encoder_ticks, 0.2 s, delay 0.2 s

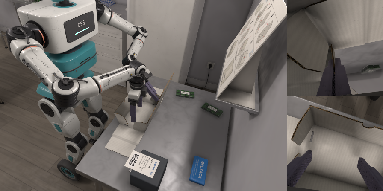R joints 74 21 -85 89 74 -88 56, 476 -61 47, 2 1 -100, -19 98 1, 104. L joints 52 37 -86 116 4 -70 82, 530 83 48, 77 -16 -62, 17 99 -4, 2. Torso joints 393. Base. Camera 770 -697 741, -29 71 -64, 91 42 5
2887,2287,1084,3056,2890,1049,2690,104,2645,2471,1071,3363,2099,1255,2976,2,393,0,0,2048

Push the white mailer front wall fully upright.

2964,2397,1097,3213,2948,1036,2290,128,2591,2471,1045,3363,1938,1258,3025,0,393,0,0,2048
